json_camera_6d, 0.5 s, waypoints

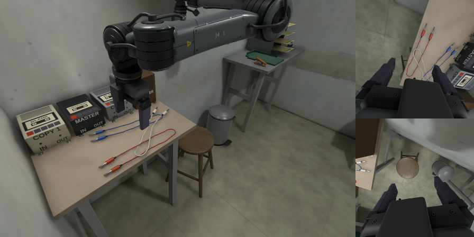R 12 -461 995, -3 79 61, 20 -59 78, 94. L -134 -8 505, -11 75 66, -79 -47 40, 94. Base. Camera 533, 3 -79 -61
{"right": {"position": [0.012, -0.461, 0.995], "rotation": [-0.980, -0.143, 0.141, 0.199, -0.591, 0.782], "gripper": 0.094}, "left": {"position": [-0.134, -0.008, 0.505], "rotation": [-0.606, 0.474, -0.639, -0.788, -0.466, 0.403], "gripper": 0.094}, "base": [0.000, 0.000, 0.000]}

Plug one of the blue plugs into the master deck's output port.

{"right": {"position": [0.012, -0.461, 0.995], "rotation": [-0.980, -0.141, 0.143, 0.199, -0.593, 0.780], "gripper": 0.094}, "left": {"position": [-0.133, -0.008, 0.506], "rotation": [-0.606, 0.475, -0.638, -0.788, -0.466, 0.402], "gripper": 0.094}, "base": [0.043, 0.032, -0.251]}
